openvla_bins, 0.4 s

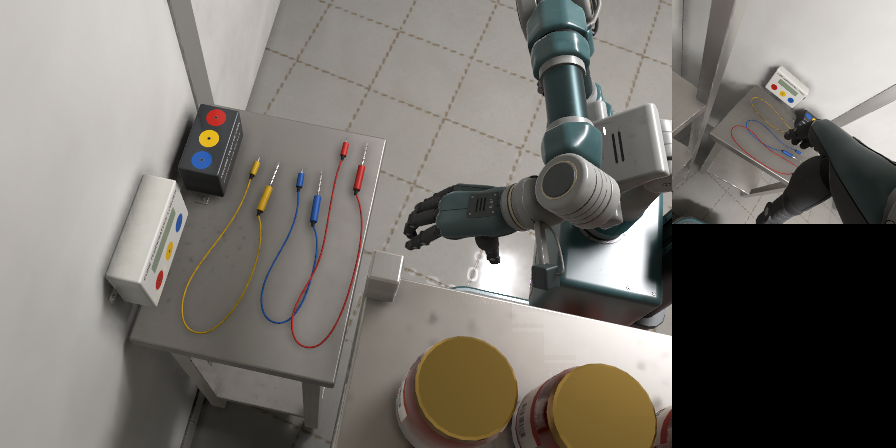R 164 35 954, -3 41 91, -98 -21 6, 96, tips 15 -12 123, 21 106 124, 4 106 125, -13 107 122, -28 104 102. Base. Camera 1211, 3 -41 -91

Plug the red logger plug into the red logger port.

127 139 152 128 128 128 255 128 128 128 128 128 128 128 128 128 128 128 128 128 128 128 128 128 128
